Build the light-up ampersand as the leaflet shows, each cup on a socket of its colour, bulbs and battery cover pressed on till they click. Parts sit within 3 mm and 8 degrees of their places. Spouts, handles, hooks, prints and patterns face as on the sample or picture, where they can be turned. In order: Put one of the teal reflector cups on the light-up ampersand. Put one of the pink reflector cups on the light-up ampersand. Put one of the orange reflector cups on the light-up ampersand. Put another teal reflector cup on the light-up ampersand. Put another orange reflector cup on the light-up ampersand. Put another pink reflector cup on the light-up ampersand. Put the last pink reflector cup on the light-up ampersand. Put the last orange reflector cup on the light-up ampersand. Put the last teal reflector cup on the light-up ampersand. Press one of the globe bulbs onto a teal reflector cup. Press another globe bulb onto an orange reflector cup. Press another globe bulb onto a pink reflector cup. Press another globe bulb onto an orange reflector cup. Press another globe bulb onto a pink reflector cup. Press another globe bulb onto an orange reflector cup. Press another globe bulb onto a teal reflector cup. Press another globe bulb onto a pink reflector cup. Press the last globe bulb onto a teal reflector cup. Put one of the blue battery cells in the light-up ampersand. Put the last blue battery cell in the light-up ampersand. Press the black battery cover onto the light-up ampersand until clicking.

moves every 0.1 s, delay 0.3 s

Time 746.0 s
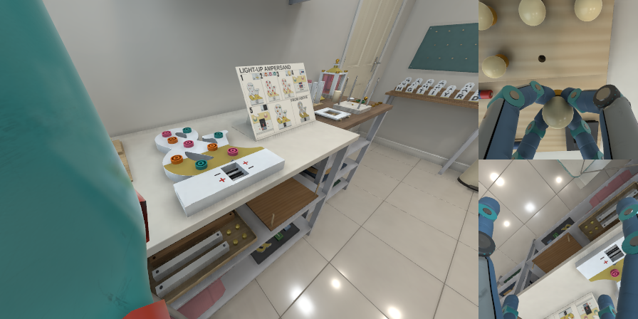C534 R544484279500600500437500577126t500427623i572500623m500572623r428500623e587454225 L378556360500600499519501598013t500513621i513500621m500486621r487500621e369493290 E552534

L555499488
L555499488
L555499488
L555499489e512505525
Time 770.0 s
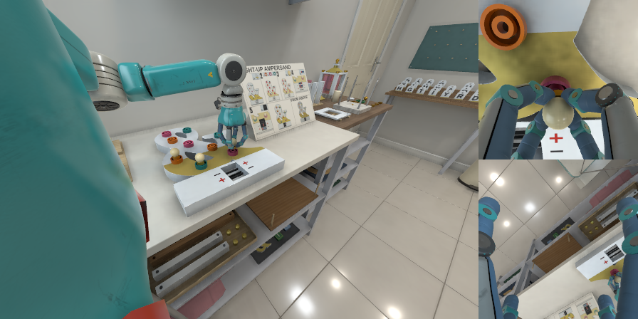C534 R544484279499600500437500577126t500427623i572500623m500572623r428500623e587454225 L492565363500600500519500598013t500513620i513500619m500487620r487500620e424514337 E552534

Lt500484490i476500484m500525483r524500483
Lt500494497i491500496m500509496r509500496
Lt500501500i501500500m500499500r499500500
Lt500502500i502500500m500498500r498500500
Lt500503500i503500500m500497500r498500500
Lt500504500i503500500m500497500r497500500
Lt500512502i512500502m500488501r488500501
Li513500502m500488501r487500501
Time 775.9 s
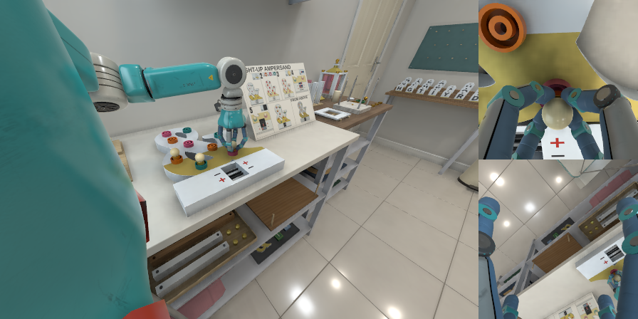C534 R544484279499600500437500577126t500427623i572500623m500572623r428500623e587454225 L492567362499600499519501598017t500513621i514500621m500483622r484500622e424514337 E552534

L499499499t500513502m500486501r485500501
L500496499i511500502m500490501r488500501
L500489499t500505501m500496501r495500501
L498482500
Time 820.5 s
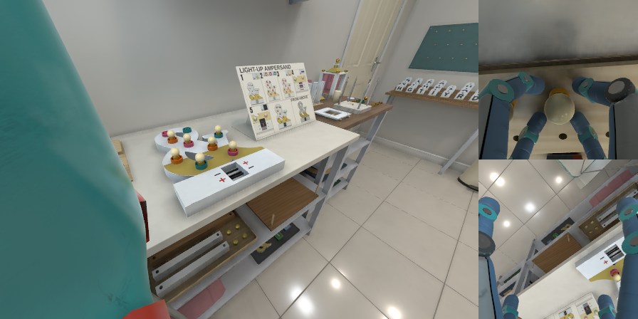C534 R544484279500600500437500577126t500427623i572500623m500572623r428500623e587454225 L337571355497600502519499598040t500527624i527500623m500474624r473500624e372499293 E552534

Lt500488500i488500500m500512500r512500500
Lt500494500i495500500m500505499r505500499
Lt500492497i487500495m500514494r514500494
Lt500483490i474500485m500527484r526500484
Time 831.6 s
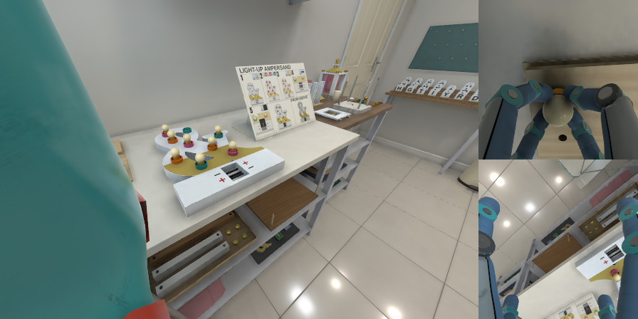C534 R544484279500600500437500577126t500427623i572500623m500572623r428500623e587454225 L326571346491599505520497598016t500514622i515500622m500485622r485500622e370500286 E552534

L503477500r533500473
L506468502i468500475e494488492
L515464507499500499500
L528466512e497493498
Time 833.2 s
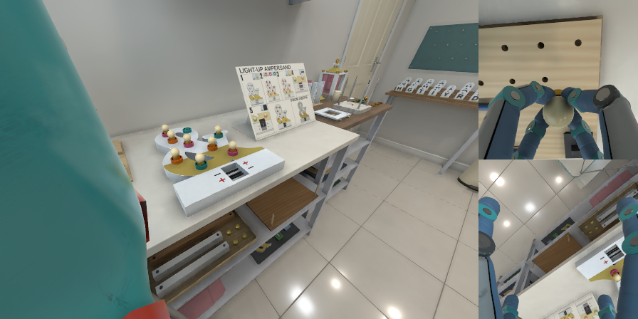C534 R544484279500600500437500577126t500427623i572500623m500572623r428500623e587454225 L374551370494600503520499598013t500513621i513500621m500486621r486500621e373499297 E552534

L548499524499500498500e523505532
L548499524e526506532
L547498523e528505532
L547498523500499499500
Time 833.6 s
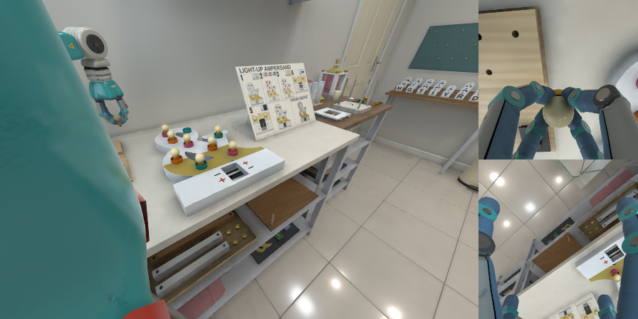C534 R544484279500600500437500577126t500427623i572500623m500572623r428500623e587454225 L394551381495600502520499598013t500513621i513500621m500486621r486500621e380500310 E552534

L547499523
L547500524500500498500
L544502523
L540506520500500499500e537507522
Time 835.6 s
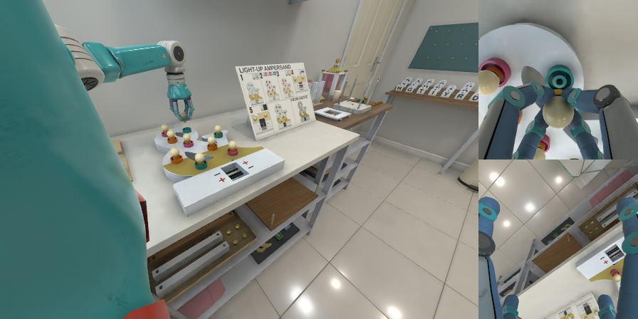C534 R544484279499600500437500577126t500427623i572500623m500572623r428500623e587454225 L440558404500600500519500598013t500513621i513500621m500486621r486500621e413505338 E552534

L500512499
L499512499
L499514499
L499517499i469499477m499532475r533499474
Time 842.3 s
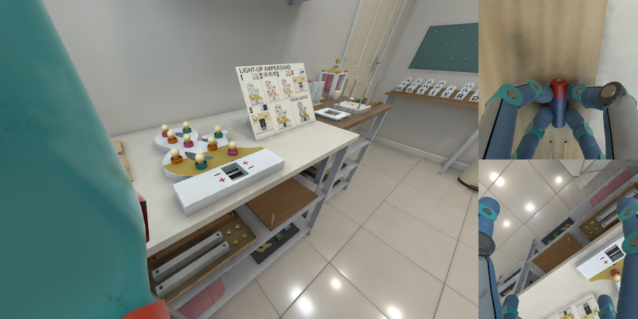C534 R544484279499600500437500577126t500427623i572500623m500572623r428500623e587454225 L380576316500600500599500488021t500518622i516500622m500484622r483500622e382515245 E552534

Lr505500499
hold
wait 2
L499499500
L499492500
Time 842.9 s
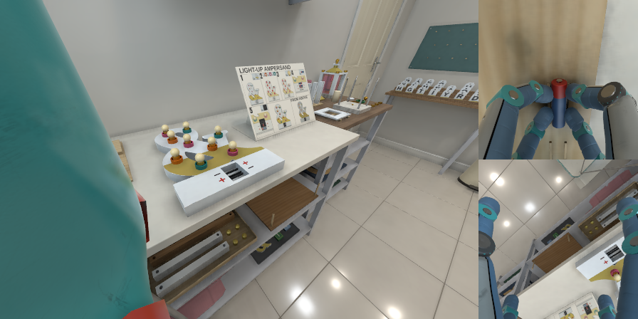C534 R544484279499600500437500577126t500427623i572500623m500572623r428500623e587454225 L380576316500600500599500488020t500518622i515500622m500485622r483500622e381515245 E552534

L500483501e497497501
L504471505i495501497m500504498r505501497e494495505
L510463511t500496499i493501497m500506498r506501497e490492513
L519464521t500495498i492501496m500507497r508501496e489496526
L528470531t500494498i491501496m500508496r509501496e491503540
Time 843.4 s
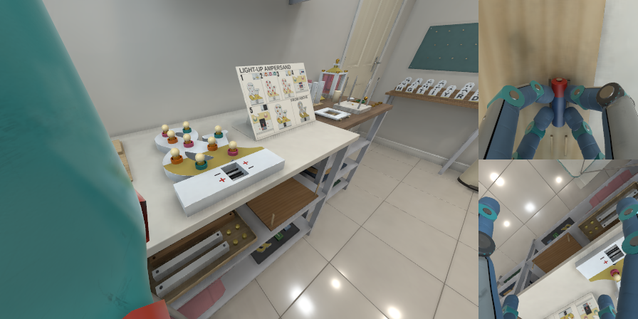C534 R544484279500600500437500577126t500427623i572500623m500572623r428500623e587454225 L380572316499600500599501488018t500516622i514500622m500485622r484500622e381514245 E552534

L536479537t500493497i490501495m500510495r510501495e496509549
L540488538t500493496i488501494m500511494r511501494e497504552
L544494536t500492496i487501493m500512494r513501494e493492554
L546498533500501500500i486501492m500513493r514501493e495488554
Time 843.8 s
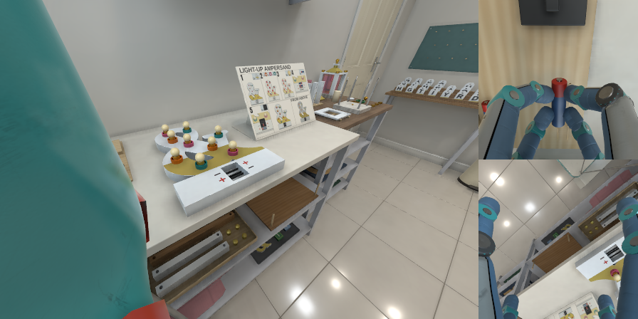C534 R544484279500600500437500577126t500427623i572500623m500572623r428500623e587454225 L388558325499600500599501488017t500516622i514500622m500485622r484500622e377513255 E552534

L548499529e499486553
L550499526t500494497i489501494m500511494r511501494e503483555
L552499521500500499500t500493497i488501493m500512494r512501494e510490551
L553499516t500492496i486501492m500513493r514501493e515492549
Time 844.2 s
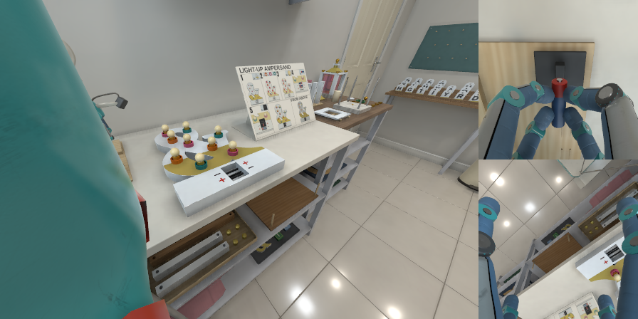C534 R544484279500600500437500577126t500427623i572500623m500572623r428500623e587454225 L406555341499600499599501488016t500515621i514500622m500485622r485500621e374512278 E552534

L555499511i486501492r514501493e521499545
L555499506i486501492r514501493e526504541
L556498500i486501492r514501493e527499540
L556498495e530500538
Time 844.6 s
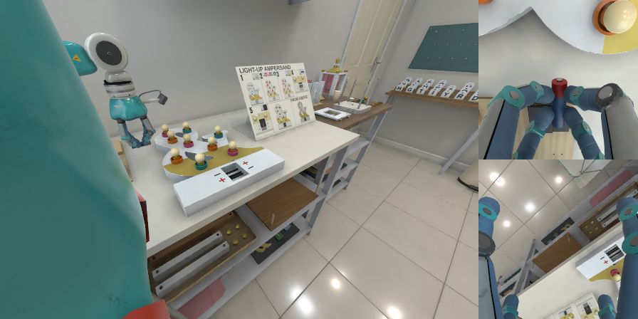C534 R544484279500600500437500577126t500427623i572500623m500572623r428500623e587454225 L428556351499600499599501487016t500515622i514500622m500485622r485500621e378506301 E552534

L555498491e533502535
L554499487e536504532
L554500483e538504529
L552502480e540507525
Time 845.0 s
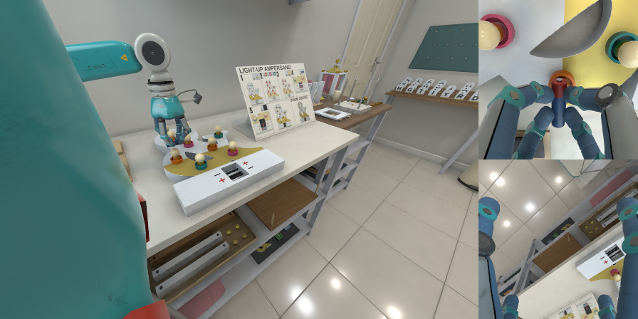C534 R544484279500600500437500577126t500427623i572500623m500572623r428500623e587454225 L453556352499600499599501487016t500515621i514500622m500485622r485500622e390507319 E552534

L547505479e540513517
L541508479500500499500e536510514
L530511484e526508508
L517513490
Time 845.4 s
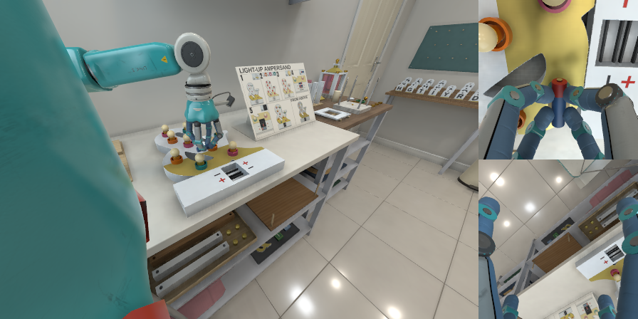C534 R544484279500600500437500577126t500427623i572500623m500572623r428500623e587454225 L476557346499600500599501487016t500515621i514500622m500485622r485500622e406509332 E552534

L507508495
L501502498
hold
hold
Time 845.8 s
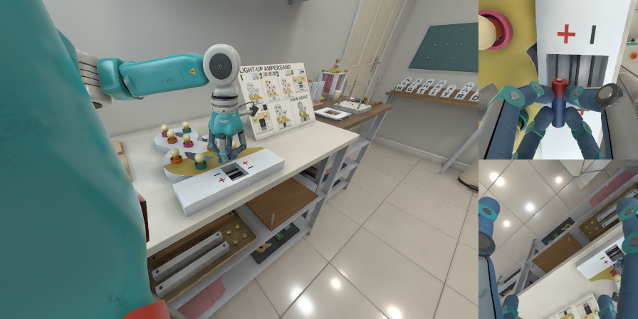C534 R544484279499600500437500577126t500427623i572500623m500572623r428500623e586454225 L490562339499600500599501486016t500515621i514500622m500485622r485500622e418513335 E552534

hold
hold
hold
L499498499
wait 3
L504509502500501500500
L508517505500502500500
L507518504
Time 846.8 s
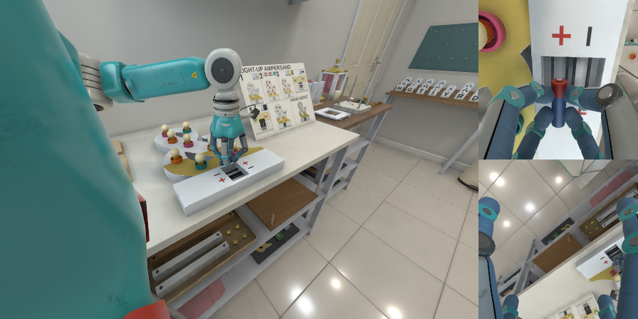C534 R544484279499600500437500577126t500427623i572500623m500572623r428500623e587454225 L490562339499600500599500486016t500515621i514500622m500485622r485500622e418514335 E552534

L502515501
L499508499
Lt500493497r514501492
hold
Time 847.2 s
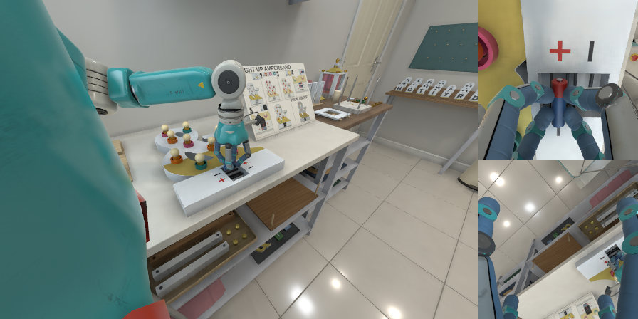C534 R544484279499600500437500577126t500427623i572500623m500572623r428500623e587454225 L493568340499600499599501485016t500515621i514500622m500485622r485500622e421516335 E552534

hold
Lt500496498i490500495m500510495r510500494
L499500499t500499500i497500499m500503499r503500499
Lt500501500i501500500m500499500r499500500
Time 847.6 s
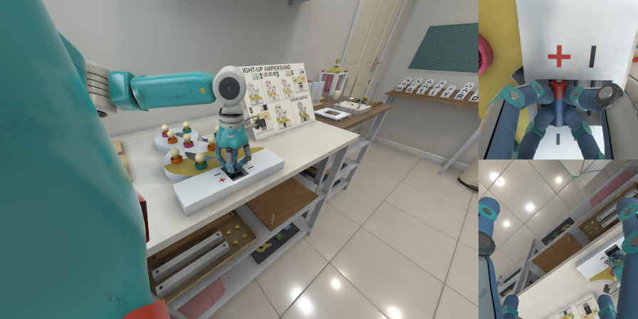C534 R544484279499600500437500577126t500427623i572500623m500572623r428500623e587454225 L493570340500600500599500485016t500515621i514500621m500485622r485500622e421516334 E552534

L499499499t500501500i502500500m500498500r498500500
L498494500i501500500
L498489500r499500500
L499490499t500501501i503500501m500498501r499500501
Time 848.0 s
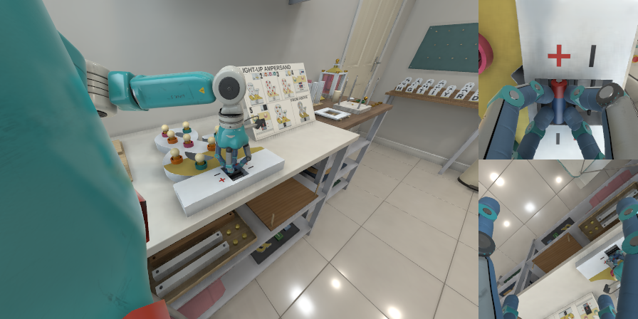C534 R544484279499600500437500577126t500427623i572500623m500572623r428500623e587454225 L493570340500600500599500485017t500516622i515500622m500485622r484500622e421516334 E552534

Lt500503501i504500501m500497501r498500501
hold
L499499500t500503501i503500501r498500501
Lt500498501i497500501m500503501r503500501
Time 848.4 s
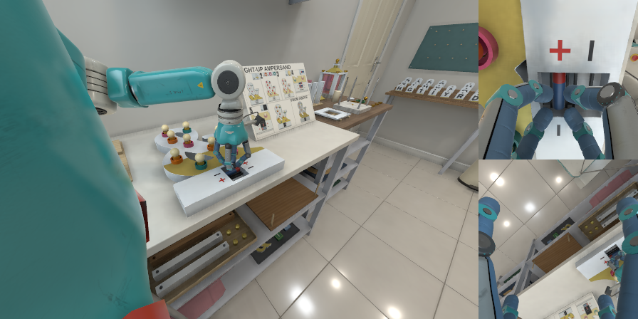C534 R544484279499600500437500577126t500427623i572500623m500572623r428500623e587454225 L492567340499600500599501485020t500517622i516500622m500483622r483500622e420515335 E552534

Lt500492501i493500501m500507501r507500501
Lt500492497i488500495m500511495r512500495
Lt500498500i497500500m500503500r503500500
Lt500497499i495500498m500505498r505500498
Lt500486493i482500489m500518489r518500489
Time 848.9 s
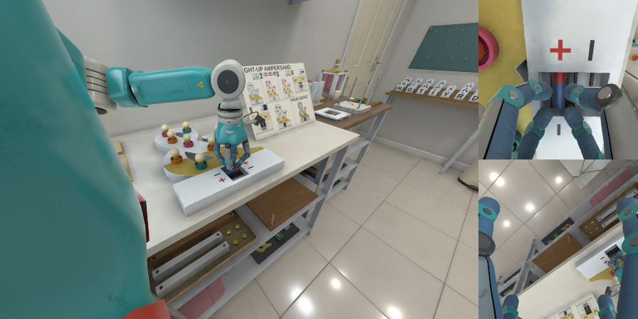C534 R544484279499600500437500577126t500427623i572500623m500572623r428500623e587454225 L492567340499600500599501485017t500515623i516500624m500484624r485500624e420515335 E552534

Lt500499501i499500501m500500501r501500501
Lt500497498i494500497m500506497r506500497
Lt500502501i501500501m500499501r499500501
Lt500502501i503500501m500497501r497500501
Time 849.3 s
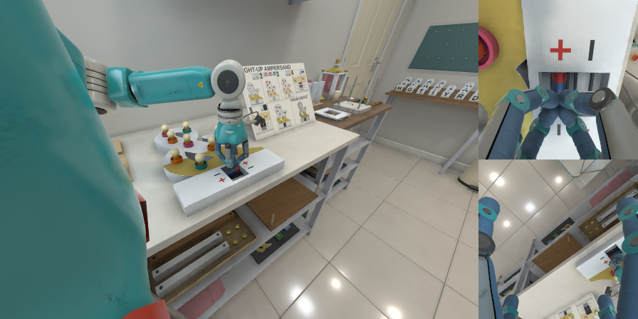C534 R544484279499600500437500577126t500427623i572500623m500572623r428500623e587454225 L492567340499600500599501485001t500508620i506500620m500493620r494500620e420515335 E552534

Lt500499500i499500500m500501500r501500500
Lt500494497i492500496m500508496r508500496
Lt500482489i476500483m500524483r524500483
Lt500501502i502500502m500499502r498500502
Lt500501501i501500501m500499501r499500501
Lt500502502i504500503m500497503r496500503
L500500500m500499501
L500504500
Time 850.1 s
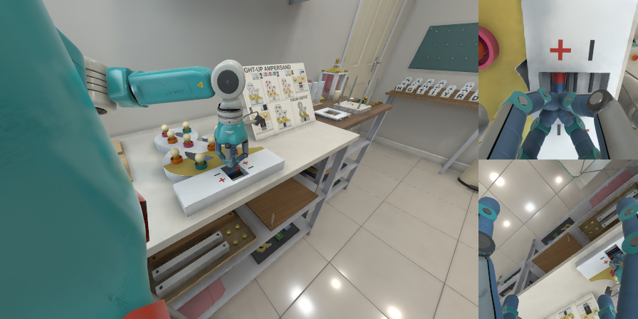C534 R544484279499600500437500577126t500427623i572500623m500572623r428500623e587454225 L492567340499600500599501485003t500508622i507500621m500492621r493500621e420515335 E552534

L500508499
L499511499
L499511500
L500509500
L500510500
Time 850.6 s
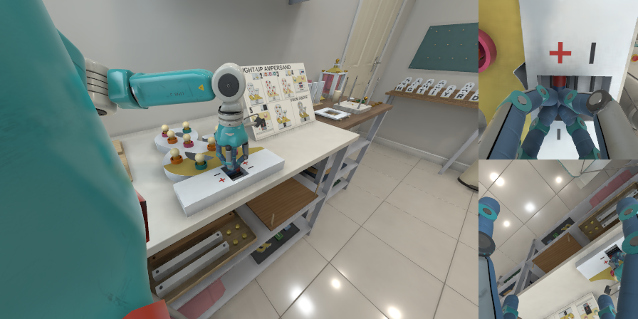C534 R544484279499600500437500577126t500427623i572500623m500572623r428500623e587454225 L492569340499600500599501485006t500509623i509500623m500490623r491500623e420516334 E552534

hold
hold
L499502500t500505500i505500500m500496500r495500501
L499494500t500515500i515500500m500486500r484500501
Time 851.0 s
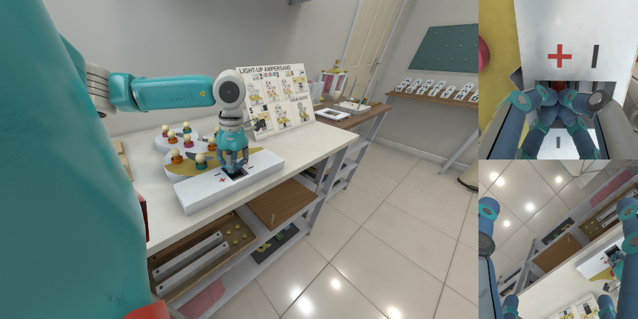C534 R544484279500600500437500577126t500427623i572500623m500572623r428500623e587454226 L493572341500600500599500485006t500509623i510500623m500490623r491500622e421517335 E552534

L499486500t500517500i521500500m500479500r478500501
L498478500t500512500i514500500m500486500r484500500
L491473503i506500500m500493500r493500500e492489504
L482470509t500501500r500500499e483484503
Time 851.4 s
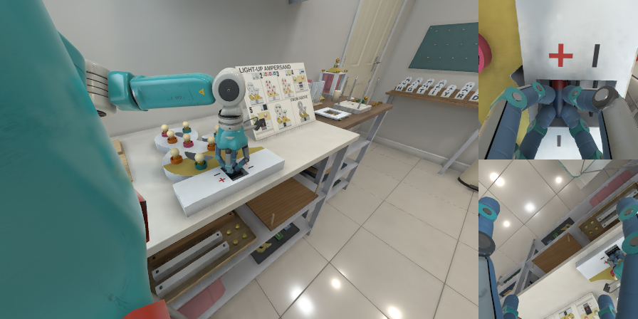C534 R544484279499600500437500577126t500427623i572500623m500572623r428500623e587454225 L492570340499600499599501485020t500518623i516500623m500484623r484500623e420516334 E552534

L468475516m500501500r502500500
L457482521
L451489522
L450494521500501500500e459471486
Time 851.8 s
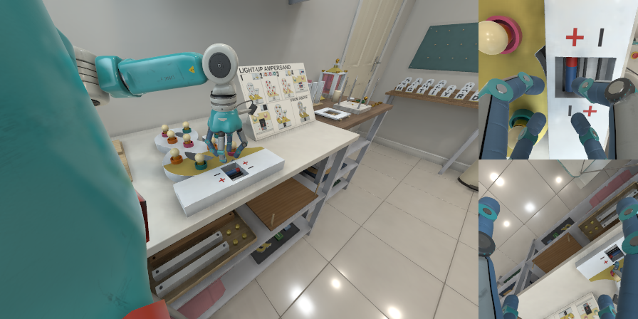C534 R544484279499600500437500577126t500427623i572500623m500572623r428500623e587454225 L487559343500600500599500485039t500526623i526500623m500474623r473500623e417511336 E552534

L449497519e462474482
L449499516
L447499514500501501500
L446499512
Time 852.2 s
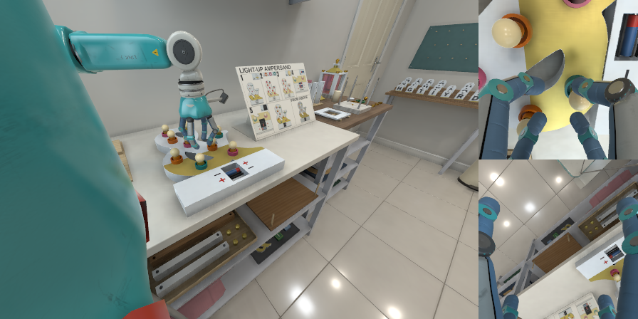C534 R544484279499600500437500577126t500427623i572500623m500572623r428500623e587454225 L466555353500600500599500485038t500526623i526500623m500474623r474500623e399498332 E552534

L446500509
L446500506
L445500503
L445499500500500500500
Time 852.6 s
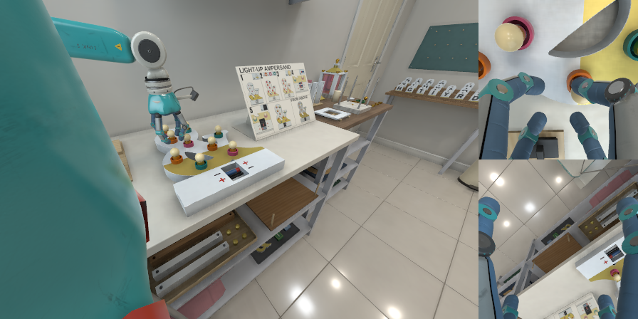C534 R544484279499600500437500577126t500427623i572500623m500572623r428500623e587454225 L443555358500600500599500484038t500526623i526500623m500474623r474500623e385488322 E552534

L445499497e481502465
L445499495e484512462
L445499492500501501500e489524460
L445499490e493530458
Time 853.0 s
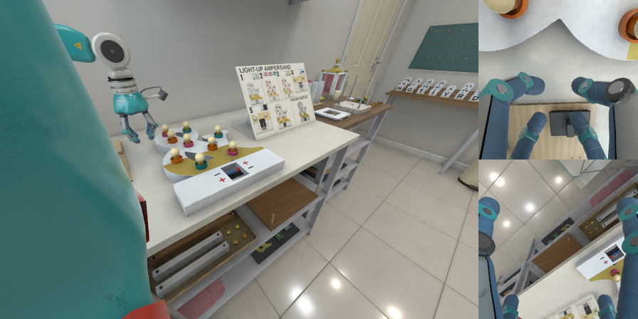C534 R544484279499600500437500577126t500427623i572500623m500572623r428500623e587454225 L419555359500600500599500484038t500526623i526500623m500474623r474500623e374485308 E552534

L447499486e497527461
L447499483e497516464
L448499481e498511467
L449500479e501513469
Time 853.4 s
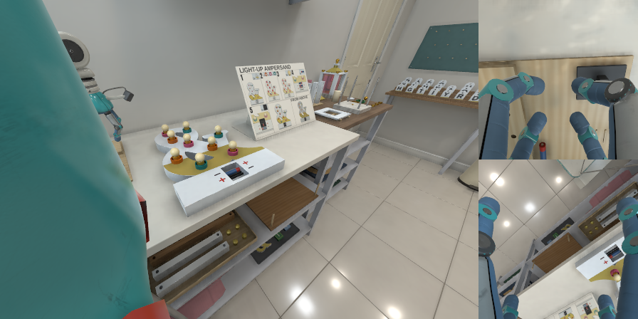C534 R544484279499600500437500577126t500427623i572500623m500572623r428500623e587454225 L395555355500600500599500483038t500526623i526500623m500474623r474500623e369493291 E552534

L450502476e502512470
L453504475e503510474
L457508476e505511478
L464513479e504508483
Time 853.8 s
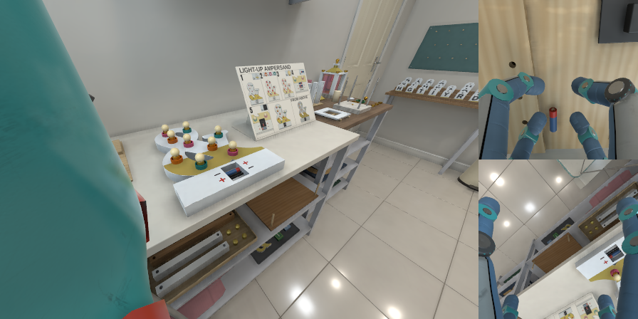C534 R544484279499600500437500577126t500427623i572500623m500572623r428500623e587454225 L373555345500600500599500483038t500526623i526500623m500474623r474500623e368500276 E552534

L476517485e503506489
L487517492
L495511497
hold
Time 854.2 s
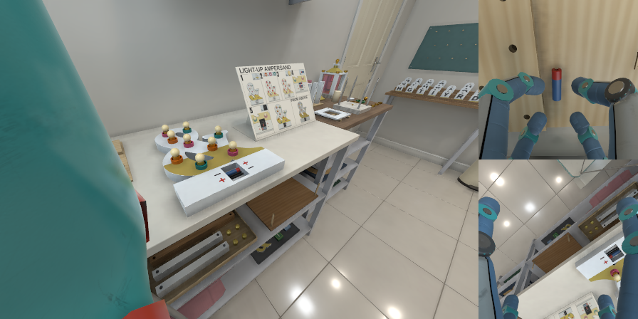C534 R544484279500600500437500577126t500427623i572500623m500572623r428500623e587454225 L356560335500600500599500483038t500526623i526500623m500474623r474500623e370504266 E552534

hold
hold
hold
hold
hold
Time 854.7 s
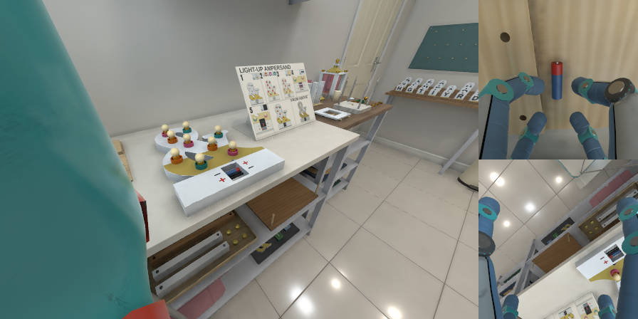C534 R544484279500600500437500577126t500427623i572500623m500572623r428500623e587454225 L354564334499600500599500483038t500526623i526500623m500474623r474500623e371505265 E552534

hold
L502500498t500509500i509500500m500491500r491500500
L503502496t500517500i517500500m500483500r483500500
L503502495t500522500i522500500m500477500r478500500
L503502495
L503502494
L503502494
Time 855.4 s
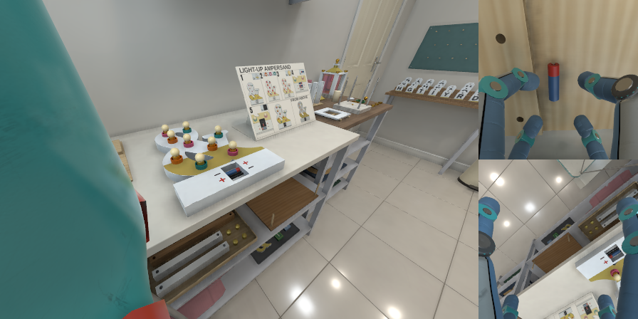C534 R544484279500600500437500577126t500427623i572500623m500572623r428500623e587454225 L355564333499600500599501483058t500537623i535500623m500465623r465500623e371505264 E552534

L503502495i502500500r498500500
L503502495
L503503495
L503504496
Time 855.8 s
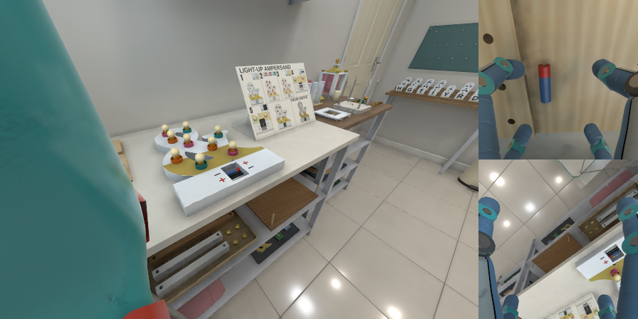C534 R544484279500600500437500577126t500427623i572500623m500572623r428500623e587454225 L356566331499600500599501483084t500549623i548500623m500451623r452500623e371506261 E552534

L502504497
L501504498
L501505498
L501505498
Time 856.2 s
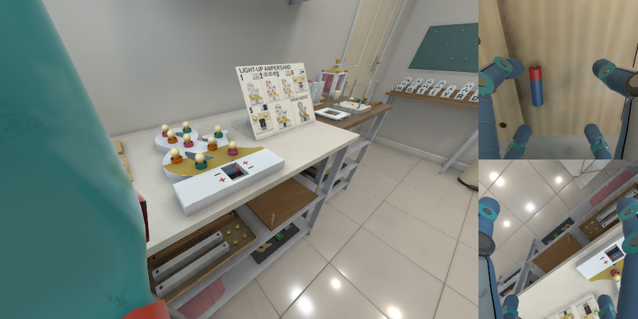C534 R544484279500600500437500577126t500427623i572500623m500572623r428500623e587454225 L358567329499600500599500483085t500549623i549500623m500451623r451500623e372507259 E552534

L501505498
L501505498
L501504498
L501505498
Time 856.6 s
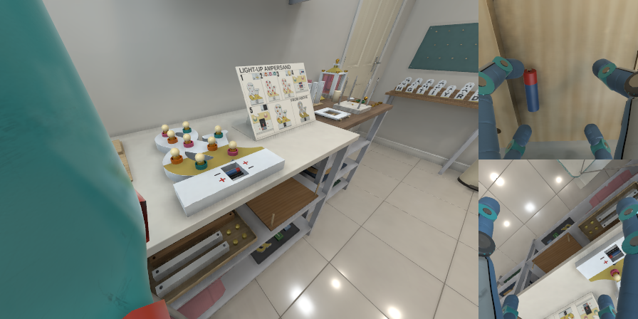C534 R544484279500600500437500577126t500427623i572500623m500572623r428500623e587454225 L358570328499600500599501483085t500549623i549500623m500451623r451500623e373508259 E552534

L501508499e504507500
L500511500e505509501
L499507500
hold
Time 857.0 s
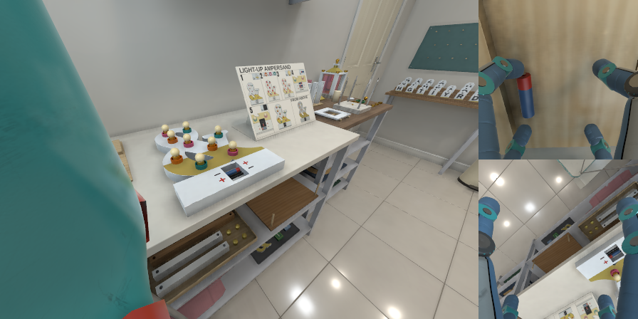C534 R544484279500600500437500577126t500427623i572500623m500572623r428500623e587454225 L359573327499600499599500483085t500549623i549500623m500451623r451500623e373509258 E552534

L500499499
hold
hold
hold
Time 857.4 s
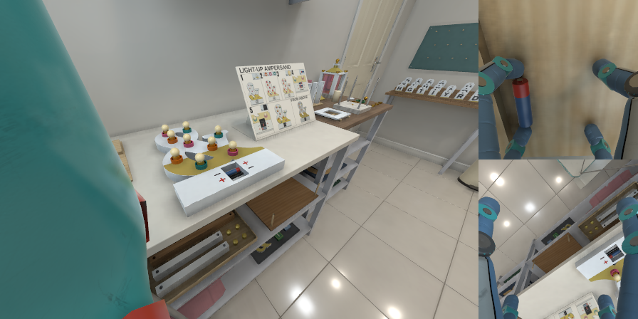C534 R544484279500600500437500577126t500427623i572500623m500572623r428500623e587454225 L359575327499600500599500483085t500549623i549500623m500451623r451500623e375511259 E552534

Lt500495500i495500500m500506500r505500500
hold
Lt500495500i495500500
Lt500495500i495500500m500505500r505500500
Li494500500m500506500r506500500
Lt500493499i489500499m500511499r511500499
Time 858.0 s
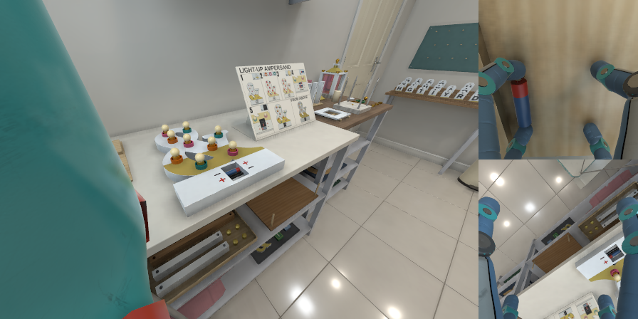C534 R544484279500600500437500577126t500427623i572500623m500572623r428500623e587454225 L359575327499600499599500483078t500546623i546500623m500454623r454500623e375511258 E552534

Lt500492499i486500498m500514498r513500498
Lt500501500i499500500m500501500r498500500
hold
L499499501
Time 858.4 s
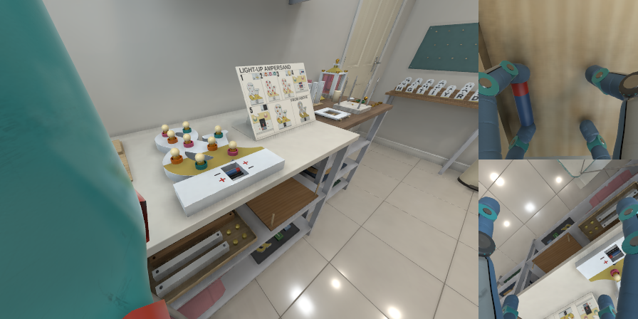C534 R544484279500600500437500577126t500427623i572500623m500572623r428500623e587454225 L359575327499600500599500483069t500541623i542500623m500458623r461500623e375511258 E552534

Lt500502500
Li498500500
hold
hold
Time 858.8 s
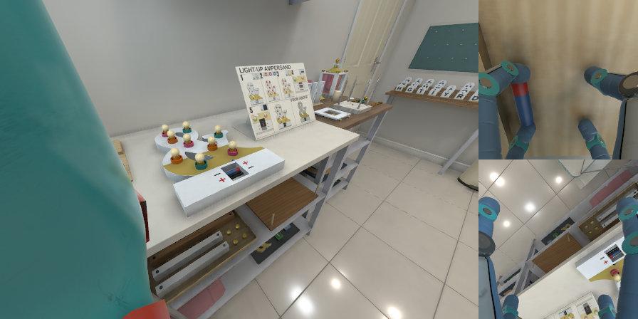C534 R544484279500600500437500577126t500427623i572500623m500572623r428500623e587454225 L359575327499600500599500483070t500541623i542500623m500458623r460500623e375511258 E552534

L500499499m500502500
L502497497i497500500m500503500
L502497495
L502500495
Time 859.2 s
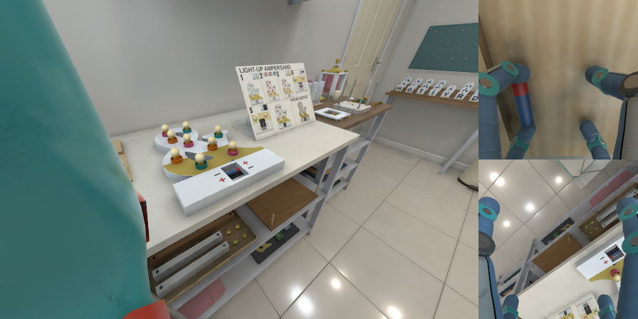C534 R544484279500600500437500577126t500427623i572500623m500572623r428500623e587454225 L359575327499600500599500483070t500541623i542500623m500458623r459500623e375511259 E552534

hold
L501500499i496500500m500503500
hold
Lm500504500
